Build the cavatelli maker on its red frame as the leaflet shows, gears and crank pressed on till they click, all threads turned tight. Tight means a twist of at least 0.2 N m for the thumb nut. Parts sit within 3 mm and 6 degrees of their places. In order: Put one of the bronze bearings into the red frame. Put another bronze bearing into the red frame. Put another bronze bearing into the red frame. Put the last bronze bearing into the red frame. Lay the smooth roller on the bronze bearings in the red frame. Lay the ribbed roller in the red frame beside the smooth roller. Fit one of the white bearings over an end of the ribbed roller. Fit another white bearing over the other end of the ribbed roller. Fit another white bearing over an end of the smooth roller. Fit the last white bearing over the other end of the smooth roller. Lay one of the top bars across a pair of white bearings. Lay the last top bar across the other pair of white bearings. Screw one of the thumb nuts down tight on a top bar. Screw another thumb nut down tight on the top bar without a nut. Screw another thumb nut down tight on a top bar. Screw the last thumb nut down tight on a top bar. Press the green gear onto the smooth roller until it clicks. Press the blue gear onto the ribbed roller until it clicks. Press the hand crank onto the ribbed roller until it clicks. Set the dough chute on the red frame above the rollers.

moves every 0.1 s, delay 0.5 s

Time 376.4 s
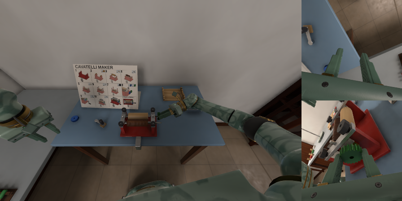C548 R513627333410533471499564577039e601583292 L401599294500600500433500426036e365529233

R494500500
R493500500
R491500500
R489500499
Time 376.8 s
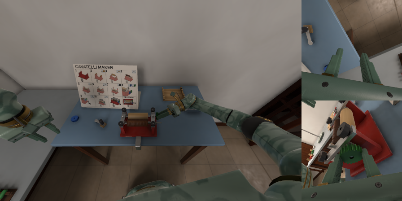C548 R510627333410532471498564577039e599583293 L401599294500600500433500426036e365529233

R487500499
R484500499
R482500499
R499500500500500500500 B500500500
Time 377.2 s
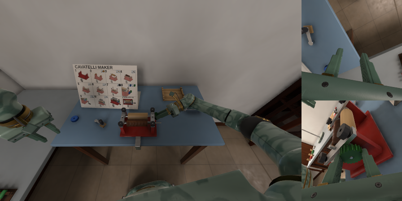C548 R509627333410532471498564577039e598583293 L401599294500600500433500426036e365529233

hold
hold
hold
R497500500
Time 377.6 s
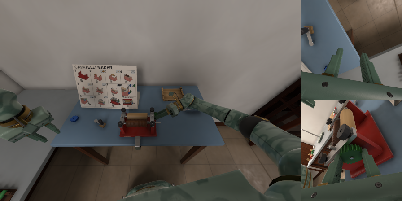C548 R508627333410533471498564577039e597583294 L401599294500600500433500426036e364529233

hold
R498500500500501500500
R501500500
R503500500
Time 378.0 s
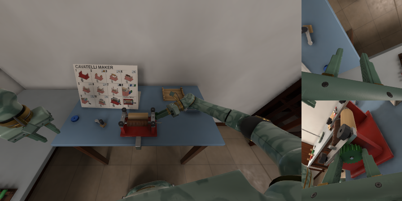C548 R509627333410532471498564577039e598583293 L401599294500600500433500426036e365529233

hold
R503500500
hold
hold
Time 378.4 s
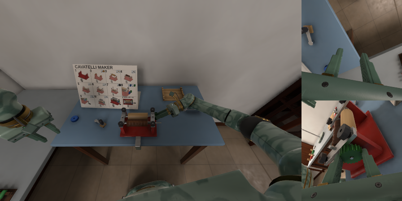C548 R509627333410532471498564577039e598583293 L401599294500600500433500425036e365529233

R501500500500500499510
R501500500500500499508
hold
hold
